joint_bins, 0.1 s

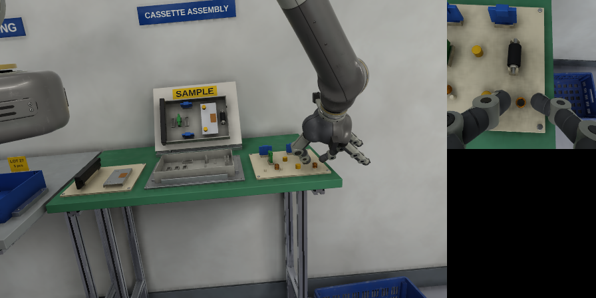R joints 24 66 6 80 43 43 -39, 743 -82 33, 35 47 -81, 78 -62 -2, 23, tips 0 -25 176, 30 123 159, 0 21 178, -30 123 159. Torso joints 853. Base. Camera 48 -560 338, 59 75 -31, 76 -64 -8

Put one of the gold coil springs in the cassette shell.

128 129 128 126 128 128 128 39 128 128 128 128 128 128 128 128 128 128 128 128 128 128 128 128
